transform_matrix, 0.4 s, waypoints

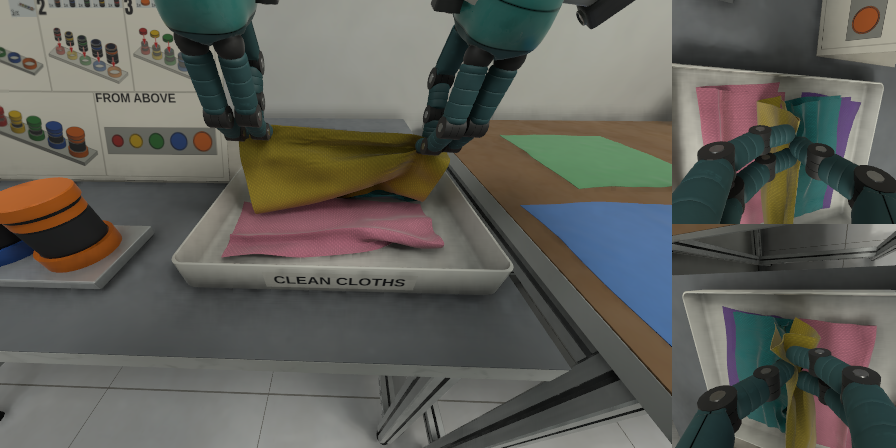R 449 -106 113, 35 7 -93, -94 0 -35, 0, tips 0 0 144, 12 10 147, -12 16 144. L 435 87 121, 35 7 -94, 94 -1 35, 0, tips 0 14 143, 12 1 143, -12 4 144. Base. Head 0 40. Camera 190 0 198, 77 0 -64, 0 -100 0
right matrix: 0.026 -0.937 0.347 0.449 -0.997 0.000 0.074 -0.106 -0.069 -0.348 -0.935 0.113; gripper: 0.000; thumb: 0.000 0.000 0.144; index: 0.012 0.010 0.147; middle: -0.012 0.016 0.144
left matrix: -0.017 0.938 0.345 0.435 0.998 -0.007 0.070 0.087 0.068 0.345 -0.936 0.121; gripper: 0.000; thumb: 0.000 0.014 0.143; index: 0.012 0.001 0.143; middle: -0.012 0.004 0.144
base: 0.000 0.000 0.000
head: 0.001 0.699

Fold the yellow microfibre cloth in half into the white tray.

right matrix: 0.001 -0.937 0.349 0.447 -0.999 0.018 0.051 -0.106 -0.054 -0.348 -0.936 0.114; thumb: 0.000 0.011 0.138; index: 0.012 -0.003 0.141; middle: -0.012 0.013 0.143
left matrix: 0.004 0.938 0.346 0.437 0.999 -0.021 0.045 0.087 0.050 0.346 -0.937 0.119; thumb: 0.000 0.008 0.140; index: 0.012 0.003 0.141; middle: -0.012 0.011 0.140
